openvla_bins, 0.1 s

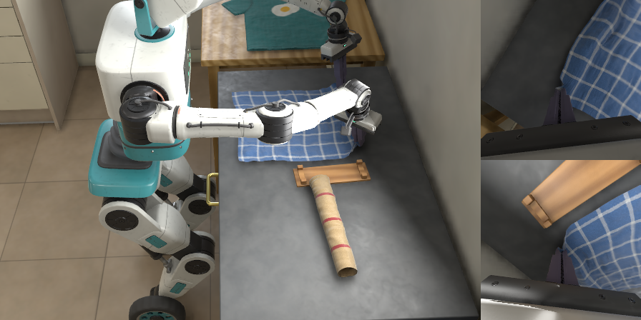R 364 -60 1671, 22 45 86, -80 -42 42, 2. L 345 -260 1868, 16 79 60, -73 50 -46, 2. Base. Camera 1962, -1 -70 -72

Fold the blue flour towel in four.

117 120 119 124 123 119 0 117 120 119 128 136 135 0 128 128 128
